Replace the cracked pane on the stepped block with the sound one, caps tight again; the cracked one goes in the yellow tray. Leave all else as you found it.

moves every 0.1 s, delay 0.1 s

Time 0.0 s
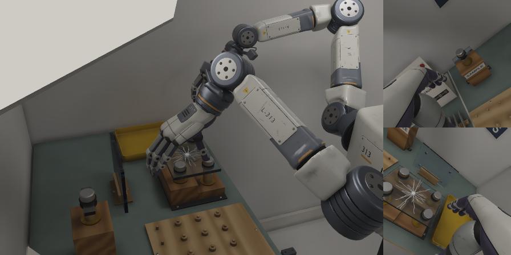C531 R516638535500600500405500469096t515488623i521606624m504606625r487607622l472604602e619575556 L493618415500600500595500531096t515512623i521394624m504394625r487393622l472396602e570606370

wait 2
Ri501500500r500489501l500498501
Ri502500500m501500500r500458494l502476507
Rm502500500r502436467l506446496
Rm502500500r503448447l507438468
Ri501500500r502476454l504461454
Rr501496475l502487462
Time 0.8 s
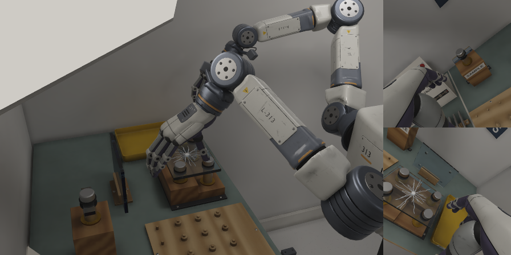C531 R516638535500600500405500469096t515488623i523606624m506606625r490540581l478542588e619575556 L493618415500600500595500531096t515512623i521394624m504394625r487393622l472396602e570606370

Rr500500493l500501483
Rt500501500i500499500m500499500r500500496l501500495
Rt500512501i500485501m500488500l501500498 L504501496
Ri500485501r500500499 L509501490
Rt500514501i500487500m500488500l500500499 L519502478
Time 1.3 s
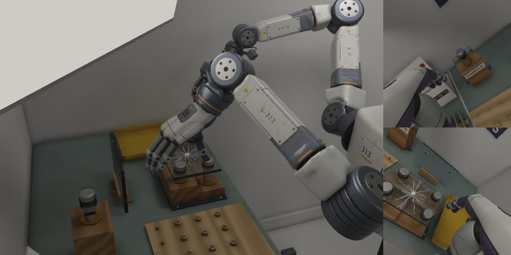C531 R516638536500600500405500469083t515497624i524593626m506597625r490540566l479539560e619575556 L495618414500600500595500531096t515512623i521394624m504394625r487393622l472396602e570606367

Rt500512500i500489500m500488500 L529503467e518499455
Rt500513500i500489500m500488500 L537505458e525499446
Rt500506500i500495500m500488500 L539505456e528502447
Rt500505500i500496500m500495500 L540506456
Rt500499500i500499500m500499500 L538505457
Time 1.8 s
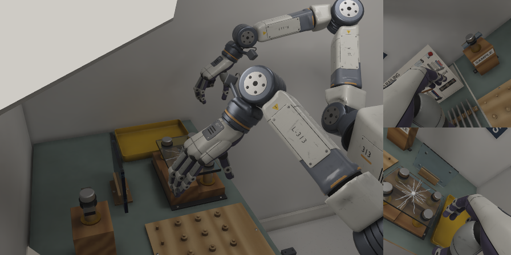C531 R517638535500600500405500469056t515510624i524581625m506582625r490540566l479539560e619575556 L509620398499600500595501531096t515512623i521394624m504394625r487393622l472396602e581608344

Rt501512499i500493500m500496499r500500499l500500499 L539505457
Rt500503500i500499500m500498500r500501500l501500500 L539505456e539504458
Rt501514498i500493499m500492498r500501499l500500499 L539505456e545500460
Rt499497500i500502500m501500500r500500501l501500500 L539505456e546504463
Rm500501500 L539505457e544511467
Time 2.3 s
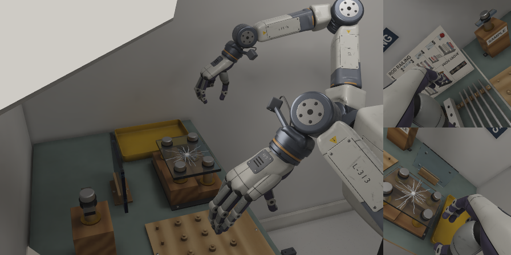C531 R516638535500600500405500469041t516520624i524576625m506576624r490541566l479539559e619575556 L528622377499600500595501531096t515512623i521394624m504394625r487393622l472396602e601612324

L538505457
L538505457
L539505456
L539505456
L538505457
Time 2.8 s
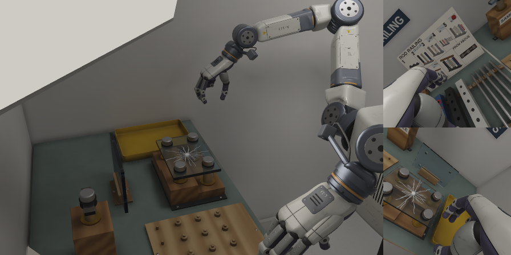C531 R516638535500600500405500469049t515514624i524579625m506579625r490540566l479539559e619575556 L547625356499600500595500531096t515512623i521394624m504394625r487393622l472396602e623620311

L532505464
L525503473
L514501484
L506501493
hold
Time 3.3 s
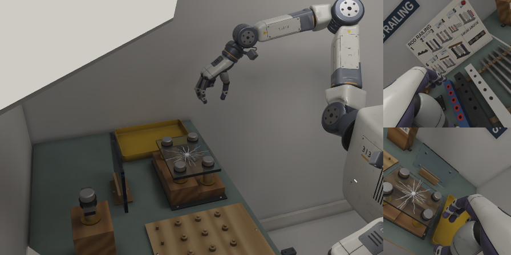C531 R517638535500600500405500469050t515514624i524579625m506579625r490540566l479539559e619575556 L559627342500600500595500530096t515512623i521394624m504394625r487393622l472396602e638625307

hold
hold
B500498500
B500489500
B501474500
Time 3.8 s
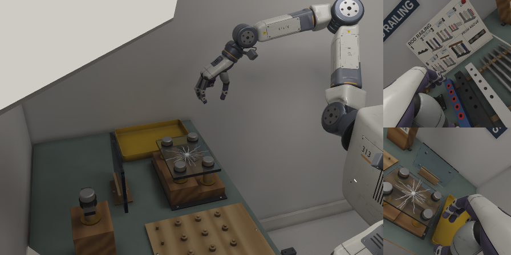C531 R516637536500600500405500469050t515514624i524579625m506579625r490540566l479539559e618575558 L559627343500600500595500531096t515512623i521394624m504394625r487393622l472396602e637625309

B501459500
B501451500
B501454500
B500466500
B500484500
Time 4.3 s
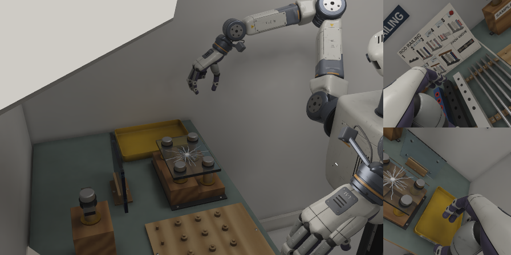C531 R509639558500600499405500469050t515514624i524579625m506579625r490540566l479539559e611575578 L552626365500600499595500530096t515512623i521394624m504394625r487393622l472396602e630625329

hold
hold
hold
hold
hold
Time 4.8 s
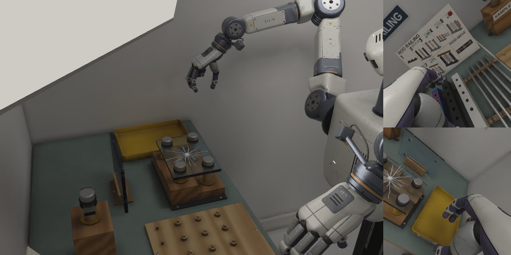C531 R509638557500600500405500469050t515514624i524579625m506579625r490540566l479539559e611575578 L552627364500600500595500531096t515512623i521394624m504394625r487393622l472396602e630625329

hold
hold
hold
hold
hold
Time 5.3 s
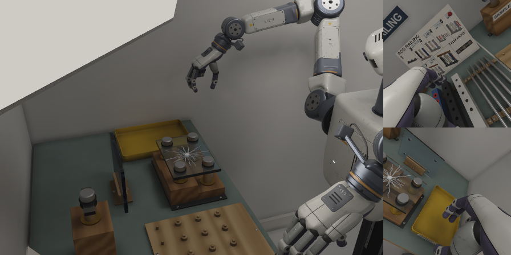C531 R509638557500600500405500469050t515514624i524579625m506579625r490540566l479539559e611575578 L552627364500600500595500531096t515512623i521394624m504394625r487393622l472396602e630625329

R500498500 L500498500
R500492500e500492500 L500492500e500492500
R500483500e500483500 L500483500e500483500
R500475500e500476500 L500475500e500476500
R500473500e500475500 L500473500e499475500
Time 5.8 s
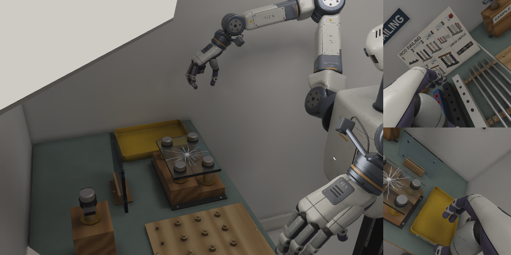C531 R509632557500600500405500469050t515514624i524579625m506579625r490540566l479539559e611570578 L552621364500600500595500531096t515512623i521394624m504394625r487393622l472396602e630619330

R500476500e500476500 L500476500e500476500
R500483500e499479500 L500483500e502480500
R500492500
hold
hold
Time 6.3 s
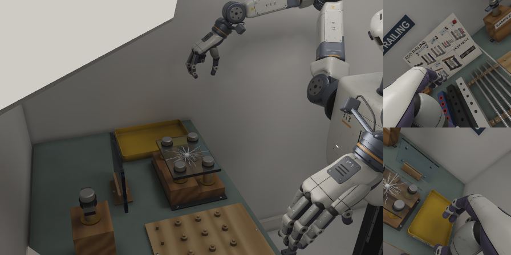C531 R509625557500600500405500469050t515514624i524579625m506579625r490540566l479539559e611562578 L552614364500600500595500531096t515512623i521394624m504394625r487393622l472396602e630612329

hold
L500499500
hold
hold
R499500498498499501500
R497501494495497503500e500506507
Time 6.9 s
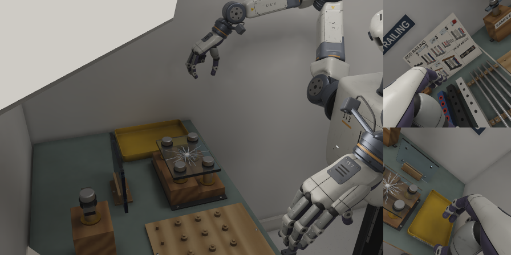C531 R509625557499600499405499469050t515514624i524579625m506579625r490540566l479539559e611563579 L552614364500600500595500531096t515512623i521394624m504394625r487393622l472396602e630612329

R494503489491496506500e500511512
R491503485488495508500e499516516
R489502481485494510500e498522520
R487500478482493513500e497527523
R484498476480494516500e496532526
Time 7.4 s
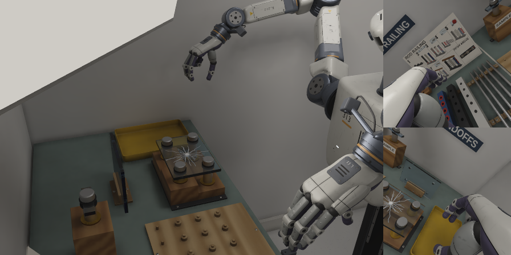C531 R504625549487597478410479463050t515514624i524579625m506579625r490540566l479539559e610571586 L552614364500600500595500531096t515512623i521394624m504394625r487393622l472396602e630612329

R482497474478496517500e492538527
R479495473477498517500e488543527
R477494473476500517500e485548527
R475495473477503516500e479550524
R474498473479506513500e474552521
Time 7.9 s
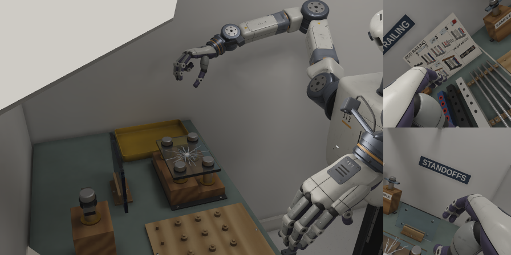C531 R493622535463575445421443476050t515514624i524579625m506579625r490540566l479539559e604591599 L552614364500600500595500531096t515512623i521394624m504394625r487393622l472396602e630612329

R473502472481510509500
R473507472484512504500e464553511
R474512474489514499500e463548506
R477517478495515493500e463540501
R482519483500516489500e464532497
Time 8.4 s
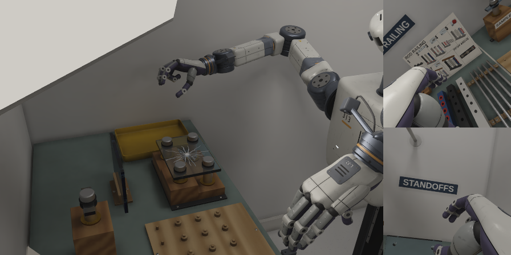C531 R479627521448560440421439507050t515514624i524579625m506579625r490540566l479539559e587614603 L552614364500600500595500531096t515512623i521394624m504394625r487393622l472396602e630612329

R487520490504515486500e469524494
R493520496506514485500
R499521500508514483500
R504520502510513483500
R509519503511511482500
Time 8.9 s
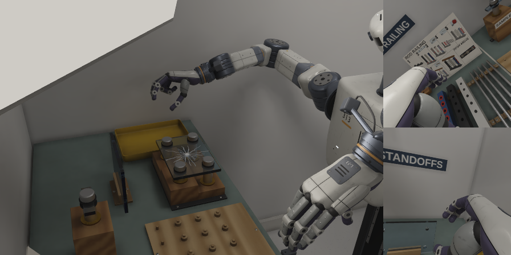C531 R478637520455579460411459520050t515514624i524579625m506579625r490540566l479539559e574623600 L552614364500600500595500531096t515512623i521394624m504394625r487393622l472396602e630612329

R513518504512509482500e479508492
R517516504513507482500e481504492 Le501500500
R521515503513505482500
R522513503513503483500
R523511503512502484500
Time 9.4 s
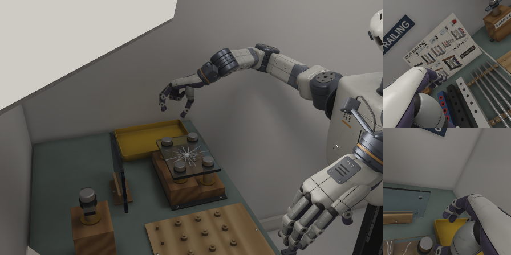C531 R487644523475594479405479523050t515514624i524579625m506579625r490540566l479539559e565626596 L552614364500600500595500531096t515512623i521394624m504394625r487393622l472396602e630612329

R522508503512501485500
R521505503510500487500
R519504503509499488500
R516502503508499490500
R513501502507499493500
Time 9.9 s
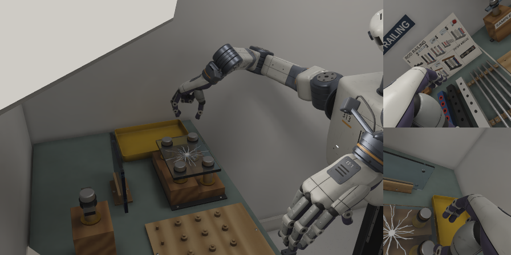C531 R497647525495600495402496521050t515514624i524579625m506579625r490540566l479539559e560627593 L552614364500600500595500531096t515512623i521394624m504394625r487393622l472396602e630612329

R509501502505500495500
R505500501503500497500
R502500501
hold
hold
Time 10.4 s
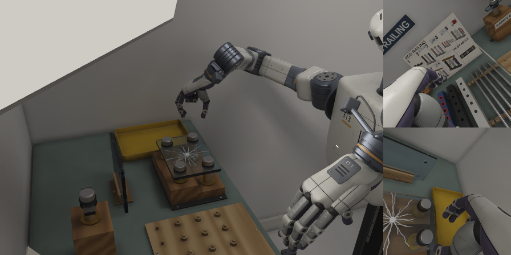C531 R500648526500600500402500520050t515514624i524579625m506579625r490540566l479539559e558627592 L552614364500600500595500531096t515512623i521394624m504394625r487393622l472396602e630612329

R500502500500507500500
R500505500500515500500e488500492
R500507499500521500500
R500507499500522500500
R500507499500523500500
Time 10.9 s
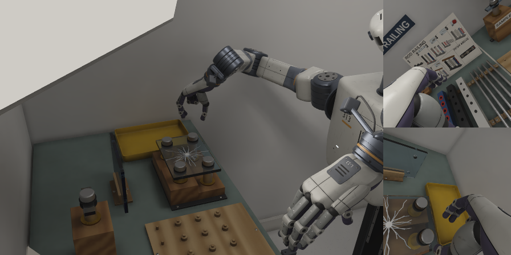C531 R500650525500600500411500546050t515514624i524579625m506579625r490540566l479539559e553628588 L552614364500600500595500531096t515512623i521394624m504394625r487393622l472396602e630612329

R500507499500523500500e483491488
R500507498500523500500e488474490 Le499501500
R500506499500523500500e492462492
R500506499500523499500e492463491
R500508500500524499500e491465487
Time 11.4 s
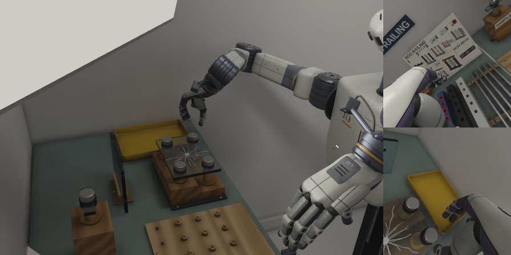C531 R500653525500600500432500573050t515514624i524579625m506579625r490540566l479539559e547617583 L552614364500600500595500531096t515512623i521394624m504394625r487393622l472396602e630612329

R500510500500530499500e488466482
R500513500500539500500e485463475
R500514500501546500500e483465470
R500514499501549500500e483473470
R500512499500543500500e486485476
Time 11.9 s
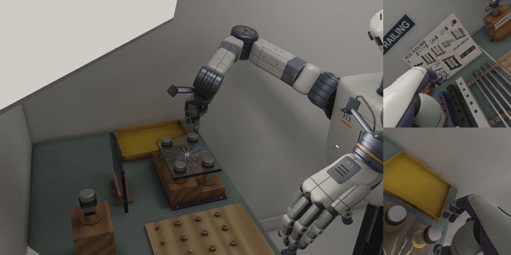C531 R500659524500600500498500600050t515514624i524579625m506579625r490540567l479539559e540601571 L552614364500600500595500531096t515512623i521394624m504394625r487393622l472396602e630612329

R500509499500532500500t500502500i500499500e490493484
R500506500500518500500t500504500i500498500m500499500r500500499e494498491
R501503500500508500500t501512499i500495499m500495499r500500497l500500498
Rt501505500i500498500m500498500r500500499l499500500
Rt500498500i500501500r500500501l500500501
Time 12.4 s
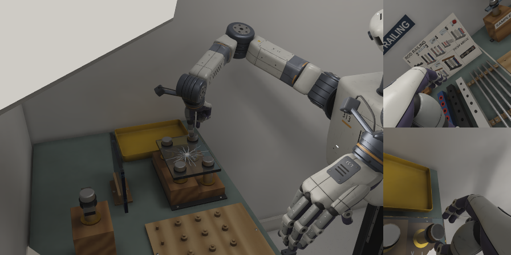C531 R500661524500600500520500598039t516522624i524576625m506576624r490540565l478539558e537599567 L552614364500600500595500531096t515512623i521394624m504394625r487393622l472396602e630612329

Ri500502501
Ri500501500r500500501
hold
R499501500
R499507501e500496497
R498513501e500493496
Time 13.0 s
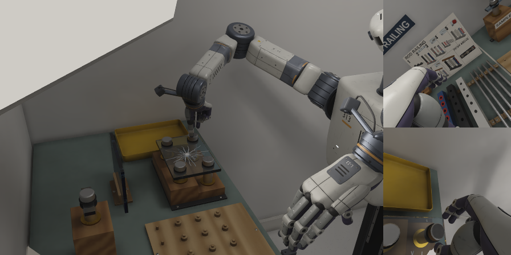C531 R500662524500600500520500598045t515517624i524577625m506577625r490540566l479539560e537599567 L552614364500600500595500531096t515512623i521394624m504394625r487393622l472396602e630612329

R498515502
R498514501
R499510501
hold
hold
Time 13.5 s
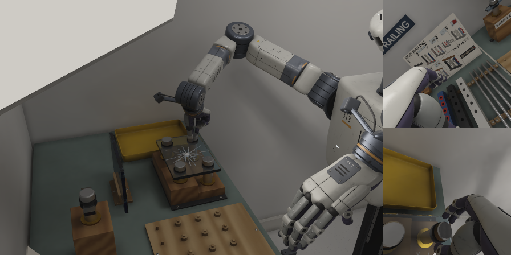C531 R499668525500600500520500598045t515517624i524577625m506577625r490540566l479539560e537599566 L552614364500600500595500531096t515512623i521394624m504394625r487393622l472396602e630612329

Rt500507500i500493500m500494500
Rt500512500i500488500m500489500
Rm500489500
Rt500505500i500498500m500498500r500500499l500500499
Rt501512497i499497498m500497498r500500497l500500498
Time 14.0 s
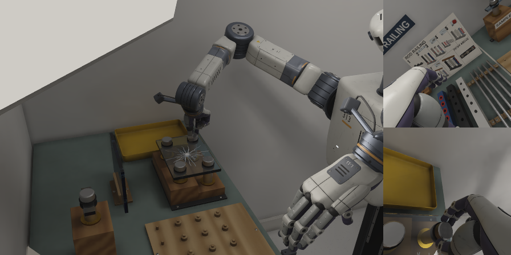C531 R500668525500600500520500598029t515524624i524568626m506568625r490540566l479539560e537599566 L552614364500600500595500531096t515512623i521394624m504394625r487393622l472396602e630612329

Rt502520494i499493498m500493497l501500497
R500500500500495499500t502520494i499492498m500492497r500500497
R500500501500475500500t502521494i499489498m500490497r500500497l501501497
R500499501500454500500i499489497m500489497r500500497e516499521
R500499501500440500500t501521494r500500497l500500498
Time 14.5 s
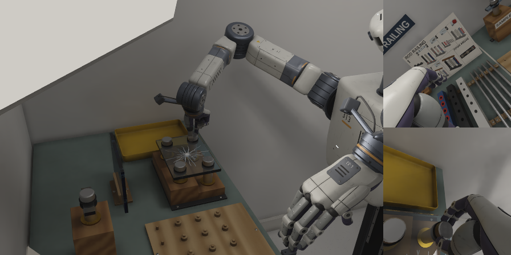C531 R500668525500600500501500600026t516527624i524568625m506568625r490540562l479539556e539599569 L552614364500600500595500531096t515512623i521394624m504394625r487393622l472396602e630612329

R500500501500438500500t500518495i499492498m500492497r500500497l500500498
R500500500499437500500t500521494i499491498m500491497l500500498
R500500500499437500500t501522493r500501497l500501498e543539549
R499500501500437501500t501522493l500501498
R499500501500438501500
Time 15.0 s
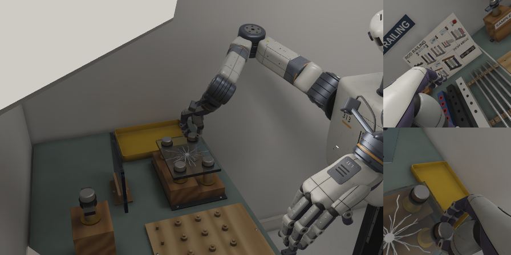C531 R500668525501600500415501552026t515526624i524567625m506568625r490540558l479540553e557612590 L552614364500600500595500530096t515512623i521394624m504394625r487393622l472396602e630612329

R499500501500441501500
R499500500499444500500r499501499l500501499
R499500501499446500500
R499500500499448500500
R499500500499449500500r500502499
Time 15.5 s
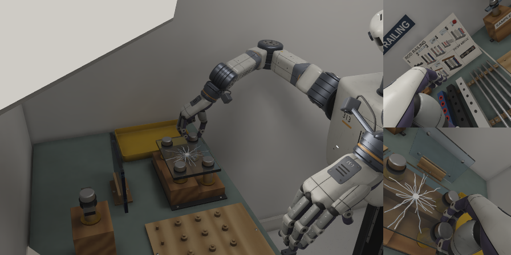C531 R500668525501600501408501461026t516526624i524567625m506568625r490541557l478542551e574624600 L552614364500600500595500531096t515512623i521394624m504394625r487393622l472396602e630612329

R498500500499450500500
R498500500499449499500
R498500500499448499500
R499500500499445499500
R499500499499442499500e461479479
